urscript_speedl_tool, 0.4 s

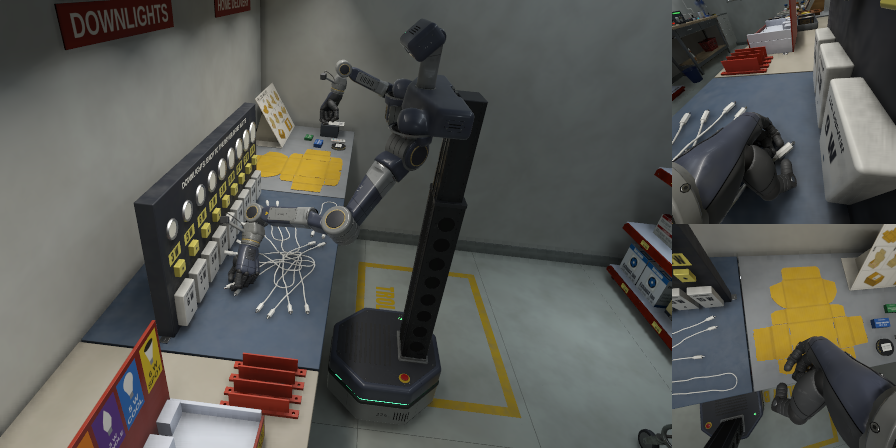R 21 548 1790, 23 82 -53, -65 53 54, 10, tips 17 29 106, 18 65 108, 6 43 75, -10 41 66, -21 39 59. L -263 848 1023, -44 89 -16, -34 0 94, 11, tips 17 -29 106, 17 -66 108, 6 -44 75, -10 -40 66, -21 -39 59. Base. Camera 850, 4 50 86, 100 -8 0

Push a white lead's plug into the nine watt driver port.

speedl(in_tool([-0.001, 0.000, 0.000, 0.00, 0.00, 0.00]), a=5) # right
rq_move(230) # right
set_thumb([0.000, 0.000, 0.000]) # right
set_index([0.000, 0.000, 0.000]) # right
set_middle([0.000, 0.000, 0.000]) # right
set_ring([0.000, 0.000, 0.000]) # right
set_little([0.000, 0.000, 0.000]) # right
speedl(in_tool([-0.003, 0.020, 0.011, 0.01, 0.01, 0.00]), a=5) # left
rq_move(226) # left
set_thumb([0.000, 0.000, 0.000]) # left
set_index([0.001, 0.003, -0.001]) # left
set_middle([0.000, 0.000, 0.000]) # left
set_ring([0.000, 0.000, 0.000]) # left
set_little([0.000, 0.000, 0.000]) # left
set_base([0.000, 0.000, 0.000])
